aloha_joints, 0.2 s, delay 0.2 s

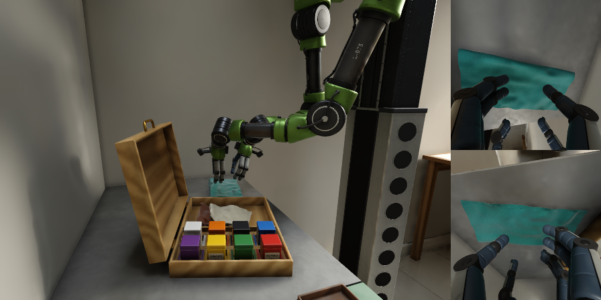R joints -30 -17 106 -45 -87 -61, 402 -146 75, 35 5 -93, -18 98 -1, 55, tips 0 -37 146, 12 35 147, -12 35 147. L joints -32 11 75 -136 56 -65, 486 -128 75, 5 -18 -98, 14 -97 19, 55, tips 0 37 145, 12 -35 146, -12 -35 147. Torso joints 757. Base. Camera 530 827 399, -8 -97 -22, -100 9 0
[-0.558, 0.201, 1.310, -2.376, 0.984, -1.140, 0.44, 0.000, 0.037, 0.145, 0.012, -0.035, 0.146, -0.012, -0.035, 0.147, -0.526, -0.304, 1.846, -0.788, -1.512, -1.057, 0.44, 0.000, -0.037, 0.146, 0.012, 0.035, 0.147, -0.012, 0.035, 0.147, 0.757, 0.000, 0.000, 0.000]

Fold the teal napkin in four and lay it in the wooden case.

[-0.594, 0.431, 0.984, -2.472, 1.164, -1.113, 0.45, 0.000, 0.038, 0.145, 0.012, -0.036, 0.147, -0.012, -0.036, 0.147, -0.484, -0.232, 1.776, -0.698, -1.596, -1.000, 0.46, 0.000, -0.037, 0.146, 0.012, 0.037, 0.147, -0.012, 0.036, 0.147, 0.757, 0.000, 0.000, 0.000]
